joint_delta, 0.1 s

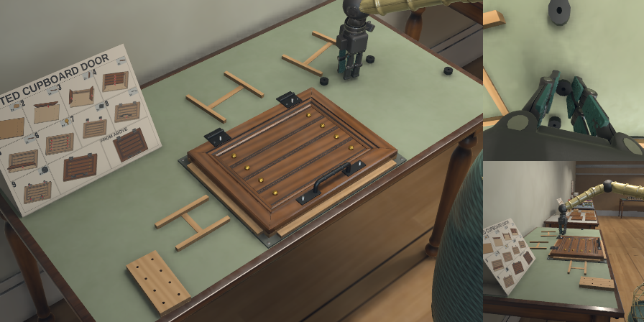R joints 105 39 46 73 -66 -63 -52, 896 -385 20, 0 0 -100, -97 25 0, 25. Torso joints 609. Base. Camera -282 962 1361, 56 -44 -70, -61 -79 1

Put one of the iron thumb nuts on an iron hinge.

R512505512508495481482489 B500500500
